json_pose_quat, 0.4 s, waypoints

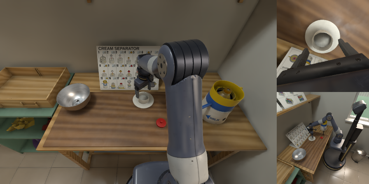R 547 124 96, 0 0 -100, -68 74 0, 91. Base. Head 0 48. Camera 20 155 680, 67 0 -74, 0 -100 0
{"arm": {"position": [0.547, 0.124, 0.096], "rotation": [0.001, 0.362, -0.932, -0.001], "gripper": 0.091}, "base": [0.000, 0.000, 0.000], "head": [0.003, 0.837]}

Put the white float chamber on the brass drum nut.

{"arm": {"position": [0.548, 0.122, 0.042], "rotation": [0.001, 0.363, -0.932, -0.002]}, "head": [0.004, 0.837]}
